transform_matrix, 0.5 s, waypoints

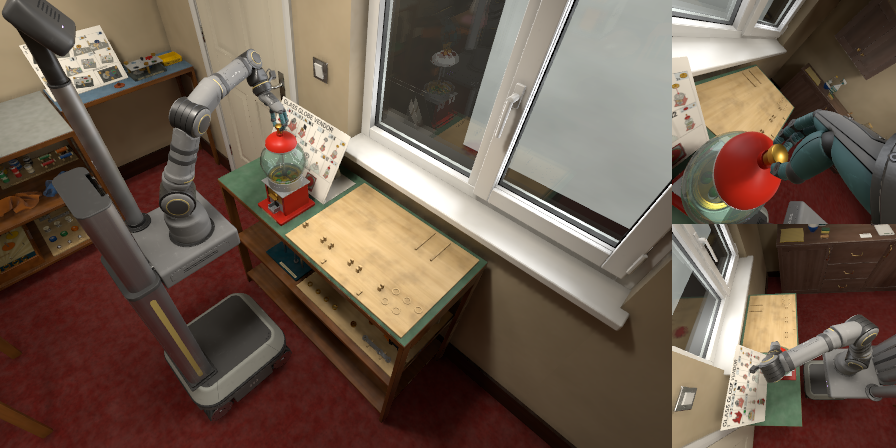R 461 -1 1182, 0 1 -100, 0 -100 -1, 19, tips 7 23 104, 21 54 104, 5 56 105. Base. Camera -182 -959 1920, 47 49 -74, 73 -69 0
matrix: 1.000 0.000 0.002 0.461 0.000 -1.000 0.008 -0.001 0.002 -0.008 -1.000 1.182; gripper: 0.019; thumb: 0.007 0.023 0.104; index: 0.021 0.054 0.104; middle: 0.005 0.056 0.105
base: 0.000 0.000 0.000

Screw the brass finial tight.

matrix: 0.964 -0.265 0.002 0.460 -0.265 -0.964 0.001 -0.001 0.002 -0.001 -1.000 1.182; gripper: 0.003; thumb: 0.022 0.046 0.095; index: 0.018 0.045 0.102; middle: 0.004 0.046 0.101
